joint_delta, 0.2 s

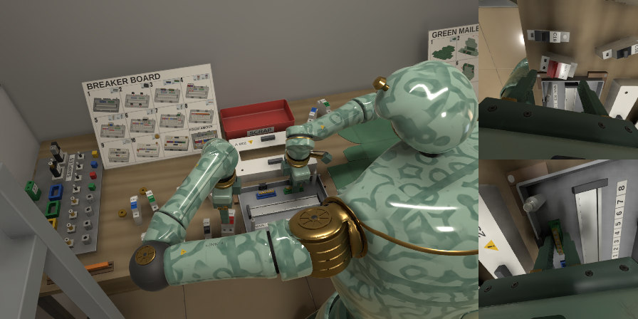R joints 82 6 -93 95 -141 104 -15, 409 43 829, 0 1 -100, -95 32 1, 18. L joints 75 68 -69 128 120 -115 -25, 391 288 917, 0 -1 -100, 85 -52 0, 72. Torso joints 281. Base. Camera -158 508 1761, 60 -30 -74, -49 -87 -5

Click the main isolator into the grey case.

R506503502507504505500500 L498498498499496499501500 B500500500
